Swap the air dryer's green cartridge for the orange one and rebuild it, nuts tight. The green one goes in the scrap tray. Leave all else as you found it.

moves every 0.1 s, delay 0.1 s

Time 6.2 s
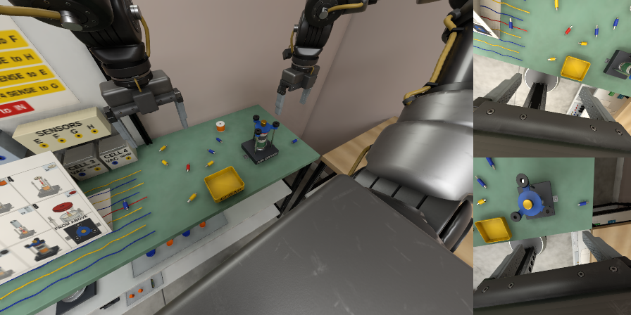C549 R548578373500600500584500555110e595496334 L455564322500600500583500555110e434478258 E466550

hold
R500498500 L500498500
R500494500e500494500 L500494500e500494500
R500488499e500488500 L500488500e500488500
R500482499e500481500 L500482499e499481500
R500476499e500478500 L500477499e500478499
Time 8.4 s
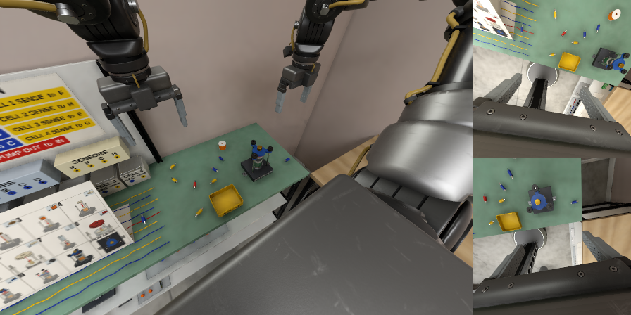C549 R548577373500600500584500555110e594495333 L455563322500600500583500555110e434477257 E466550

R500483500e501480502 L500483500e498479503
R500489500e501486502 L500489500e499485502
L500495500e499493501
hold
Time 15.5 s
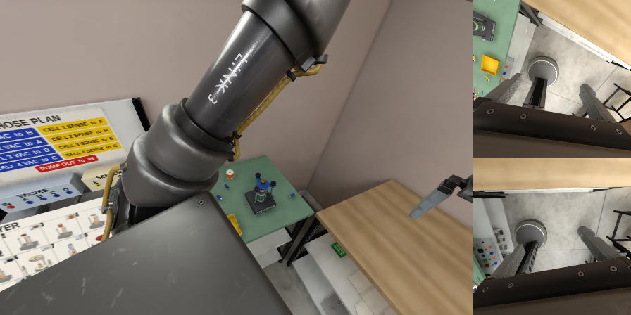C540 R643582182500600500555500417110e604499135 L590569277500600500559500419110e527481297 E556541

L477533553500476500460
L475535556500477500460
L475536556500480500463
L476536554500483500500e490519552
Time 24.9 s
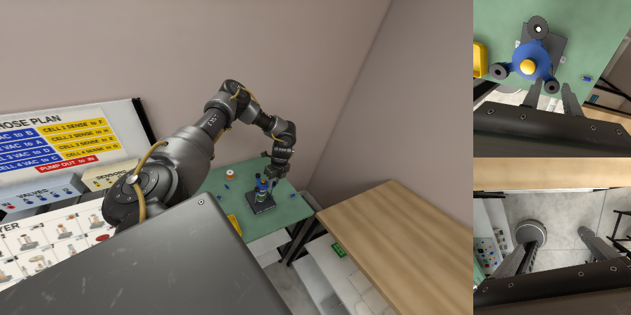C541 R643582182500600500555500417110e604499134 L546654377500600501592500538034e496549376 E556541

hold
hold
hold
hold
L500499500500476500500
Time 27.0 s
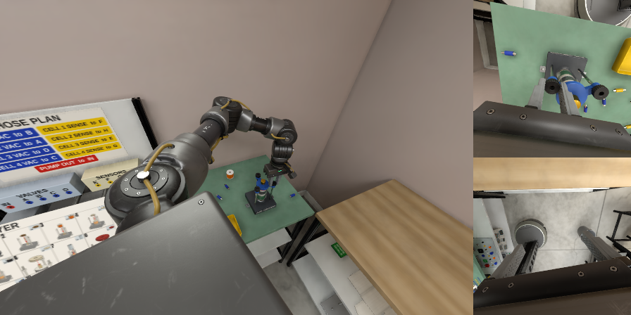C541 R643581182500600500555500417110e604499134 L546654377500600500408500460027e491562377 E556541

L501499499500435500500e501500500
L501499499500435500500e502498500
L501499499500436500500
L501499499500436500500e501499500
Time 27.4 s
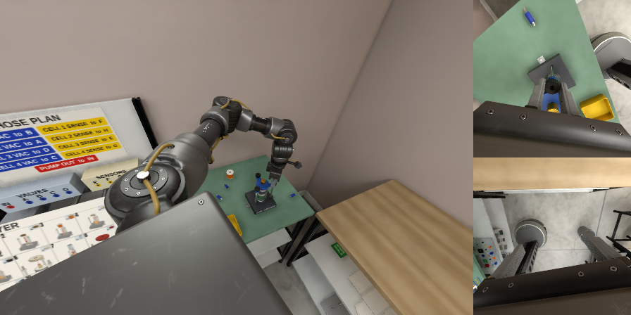C541 R643581182500600500555500417110e604499134 L546654377500600500472500404027e491562377 E556541

L501499499500436500500
L501499499500435500500e501502500
L501499500500439500510
L501499500500460500500
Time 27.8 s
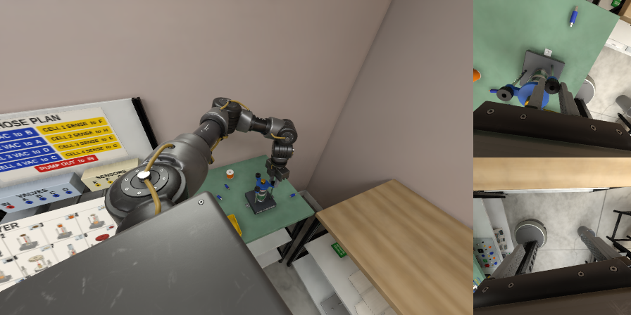C541 R643581182500600500555500417110e604499134 L546654377500600500546500411027e491562377 E556541

L501499500500482500500
L500500499500496500500
L500501500500504500500
L500501500500525500500e504488500
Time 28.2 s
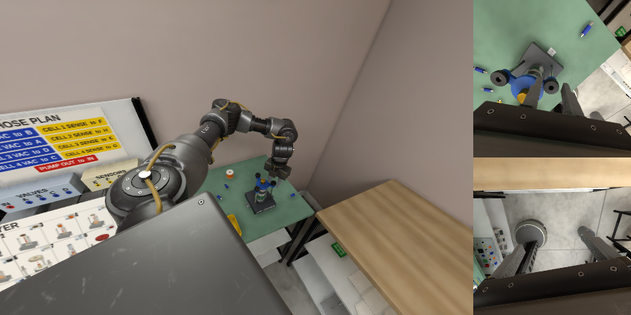C541 R643581182500600500555500417110e603498134 L547653377500600500574500433037e490563377 E556541

L499500500500547500500
L500499500500561500500
L499500499500564500500e503489500
L500499500500565500500
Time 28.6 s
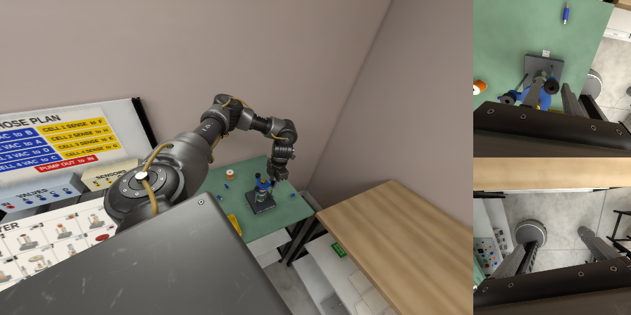C541 R643581182500600500555500417110e604499134 L547654377500600500522500402037e491560377 E556541

L500499500500565500500
L500500500500564500500
L499500500500565500500
L500500500500565500500
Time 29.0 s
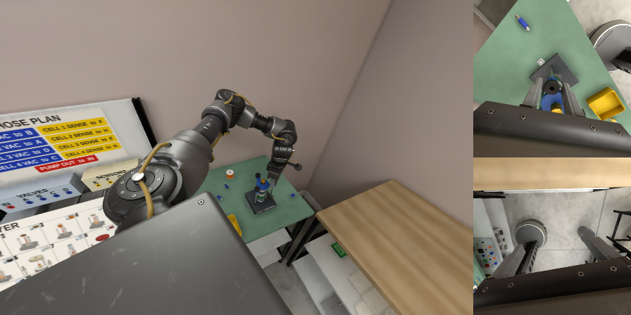C541 R643581182500600500555500417110e604499134 L546654377500600500439500421037e493556377 E556541

L500500500500564500500
L500500500500565500500
L500499500500565500500e506487498
L500500500500564500500
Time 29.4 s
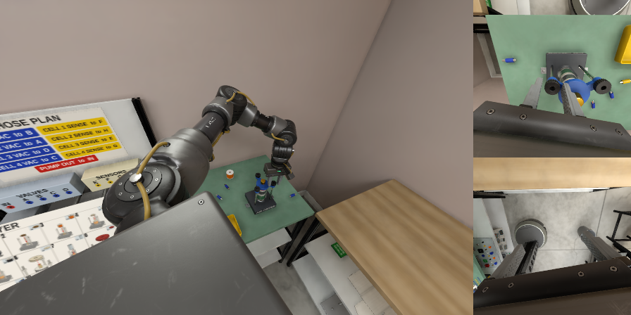C541 R643581182500600500555500417110e604499134 L546654377500600500400500496037e494554377 E556541

L500500500500564500500
L499500500500565500500e498501501
L500499500500566500500
L499500500500565500500e499503500
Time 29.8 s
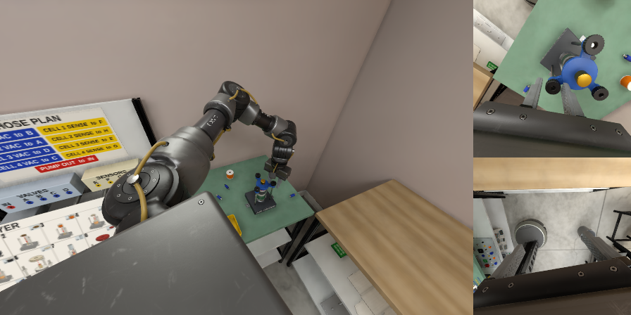C541 R643582182500600500555500417110e604499134 L546654377500600500432500574037e496550376 E556541

L500500500500565500500
L500500500500565500500e498501501
L501499500500564500500
L500500500500565500500e498501501
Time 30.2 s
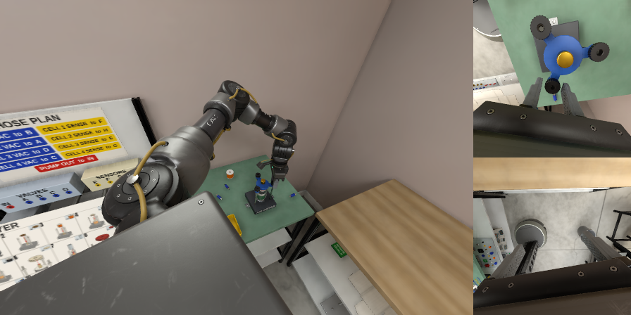C541 R643581182500600500555500417110e604499134 L546654377500600500513500599037e495550376 E556541

L500500500500565500500e498501501
L499500500500565500500
L500500500500561500464
L500499500500540500500
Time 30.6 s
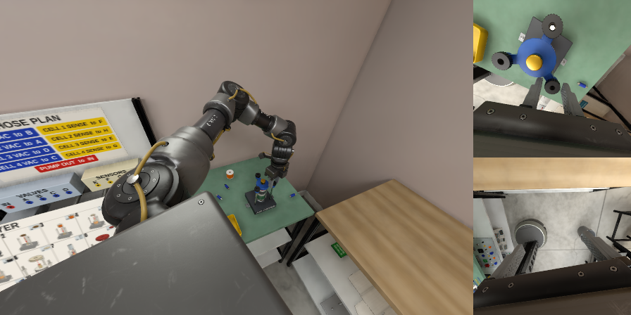C541 R643581182500600500555500417110e604499134 L547654377500600500584500554037e495550376 E556541

L500500500500518500500
hold
hold
hold
L500500500500475500500
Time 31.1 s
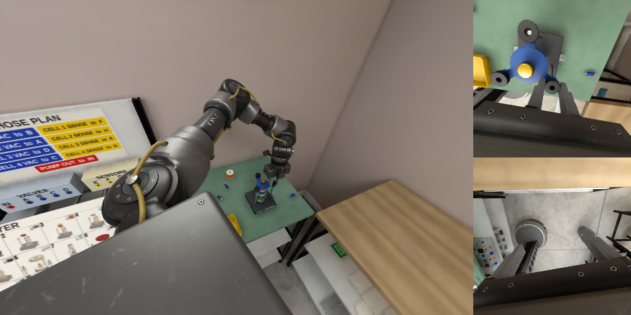C541 R643581182500600500555500417110e604499134 L546654377500600500595500531026e496549376 E556541

L500500500500451500500
L500499500500437500500
L500499500499436500500
L500499500499435500500e496508502
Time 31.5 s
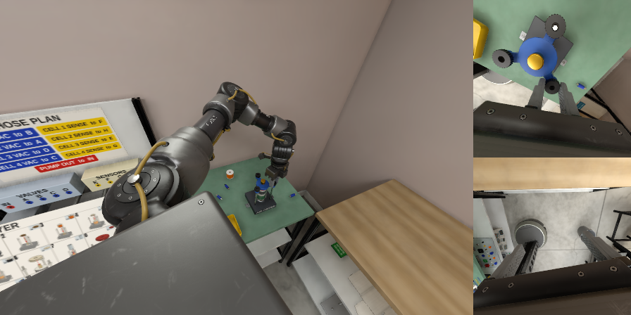C541 R643581182500600500555500417110e604499134 L546654377500600501568500574026e495552376 E556541

L500499500500435500500
L500500499500435500500
L500500499500435499500
L500500499500434500500
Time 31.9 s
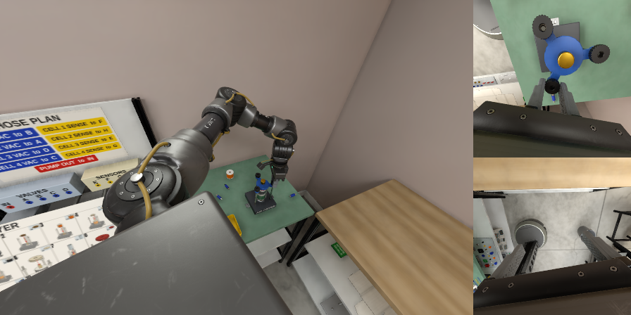C541 R643581182500600500555500417110e604499134 L546654377500600500499500600026e493555377 E556541

L500500499500435500500e497507500
L500500499500435500500
L500500499500436500500
L500500499500436499500
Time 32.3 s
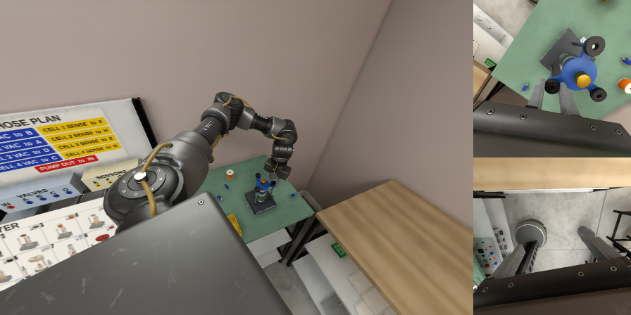C541 R643581182500600500555500417110e604499134 L547654377500600500416500554026e492559377 E556541

L500500499500435499500
L500500499500435500500e500501500
L501500499500435500500
L501500499500436500500e501501500
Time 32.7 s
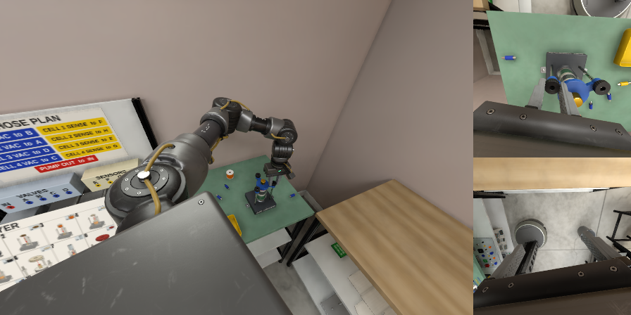C541 R643582182500600500555500417110e604499134 L546654377500600500405500470026e491562377 E556541

L501500499500436499500e500499501
L501499499501435500500
L501499499501435500500e501499500
L501499499501435500500e501499500
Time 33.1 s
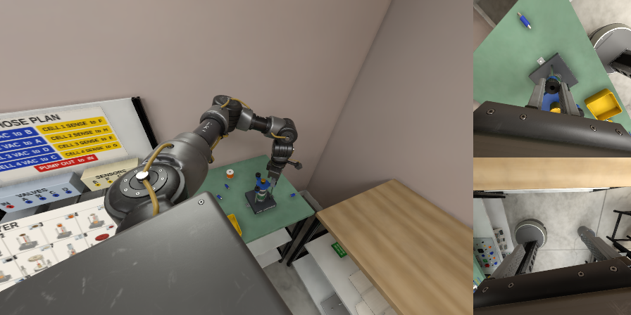C541 R643581182500600500555500417110e604498134 L546653377500600500461500408026e491561377 E556541

L501500499501435499500
L501500499501435499500e499498500
L501500500500439500510
L501500500500460500500
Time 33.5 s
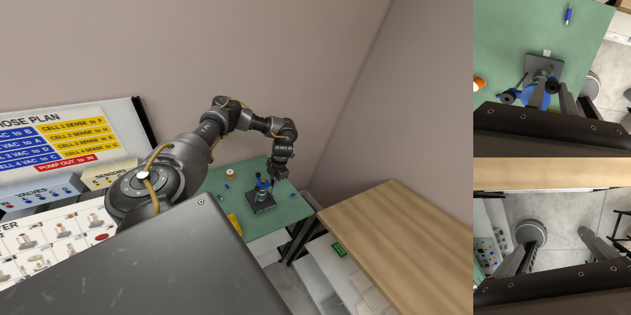C541 R643580182500600500555500417110e604498134 L546653377500600500546500411026e491561377 E556541

L501500500500482500500
hold
L500500500500504500500
L499500500500525500500e501492500
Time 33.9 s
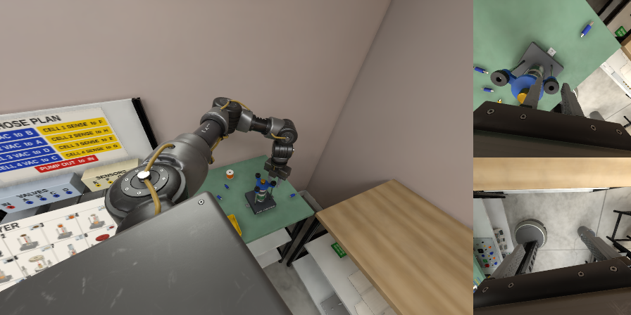C541 R643582182500600500555500417110e604499134 L547654377500600500575500434036e491562377 E556541

L499499500500547500500
L500499500500561500500
L500500499500564500500
L500500500500565500500e504491500
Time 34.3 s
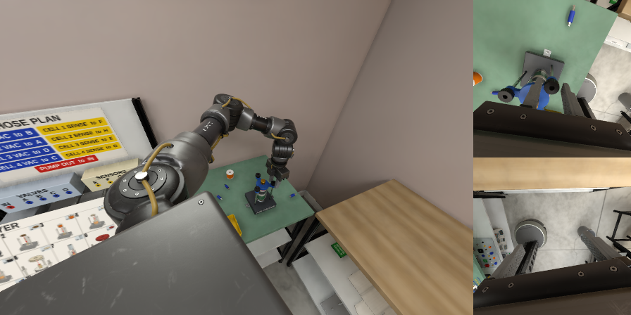C541 R643581182500600500555500417110e604499134 L547654377500600500532500405036e492560377 E556541

L500500500500565500500
L500500500500565500500
L499500500500565500500e504489499
L500499500500565500500
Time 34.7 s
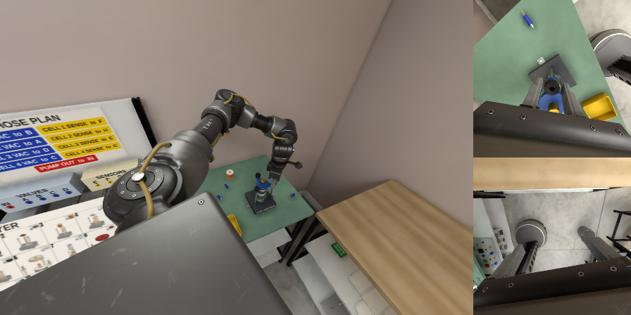C541 R643581182500600500555500417110e604498134 L547653377500600500448500414036e493556377 E556541

L500499500500565500500
L500500500500565500500
L500500500500565500500e504488499
L500500500500564500500e503494499
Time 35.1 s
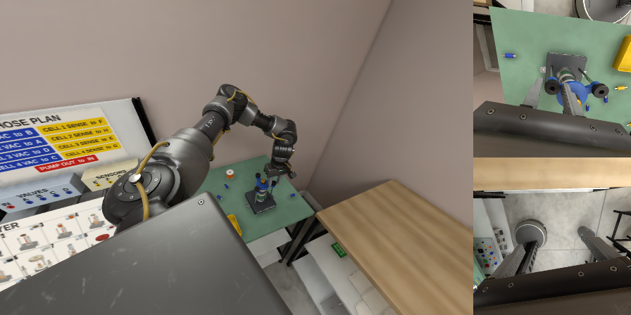C541 R643581182500600500555500417110e604499134 L547653377500600500401500485036e494552377 E556541

L500499500500564500500
L500500500500565500500e498502501
L500499500500565500500
L499501500500564500500e498501501
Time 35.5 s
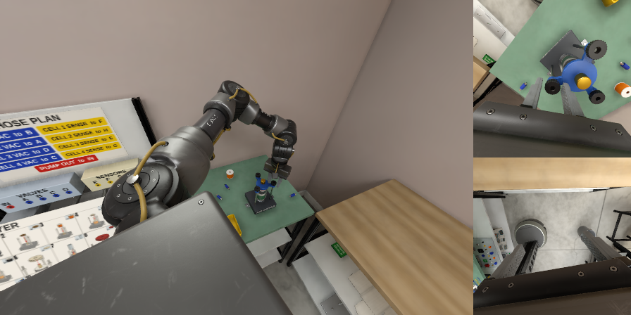C541 R643581182500600500555500417110e604499134 L547653377500600500425500566036e495550376 E556541

L500500500500564500500
L500500500500565500500e498501501
L500499500500565500500
L499500500500565500500e499502500
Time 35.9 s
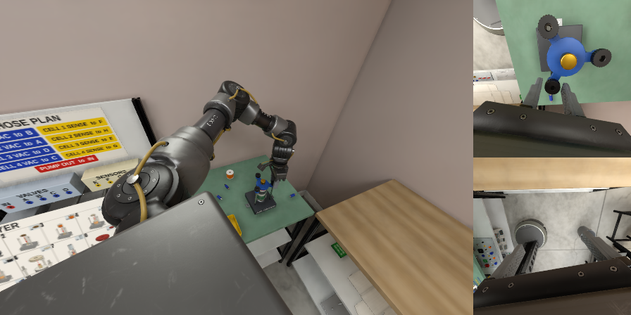C541 R643581182500600500555500417110e604499134 L547654377500600500502500600036e496550376 E556541

L500500500500565500500e498501501
L500500500500564500500
L500500500500560500464
L500499500500541500500
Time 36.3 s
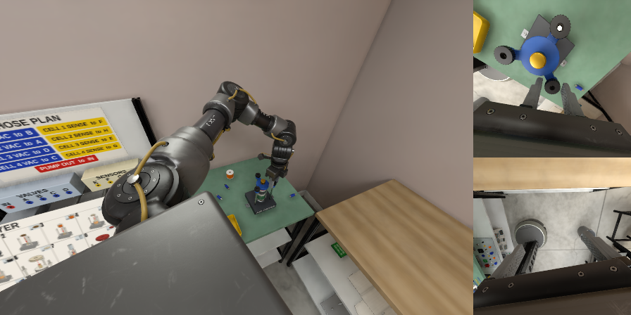C541 R643581182500600500555500417110e604499134 L546654377500600501578500563036e495550376 E556541

L499500500500518501500
hold
L500500500
hold
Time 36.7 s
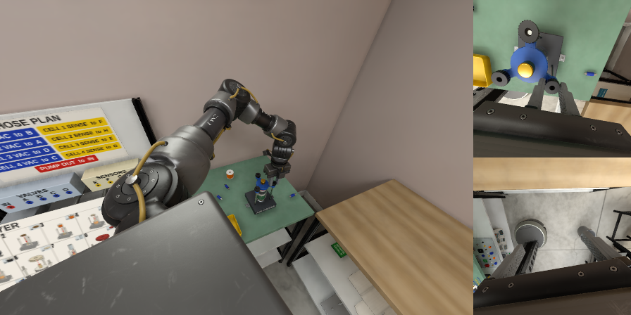C541 R643581182500600500555500417110e604499134 L546654377500600501595500531026e496549376 E556541

hold
L500500500500476500500
L500500500500452500500
L500500500499437500500
L500500500500435500500
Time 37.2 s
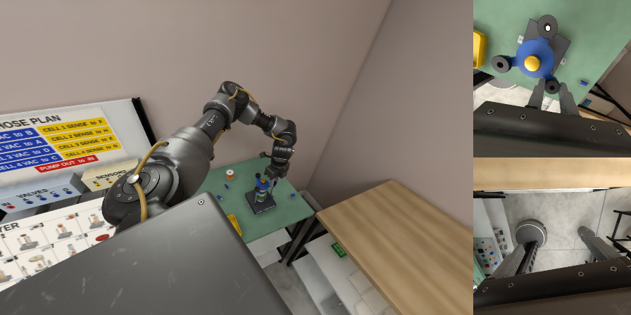C541 R643581182500600500555500417110e604499134 L546654377500600501576500565026e495550376 E556541

Re500500500 L500500500500435500500e496509501
L500500500500435499500
L500500499500436499500
L500500499500435499500
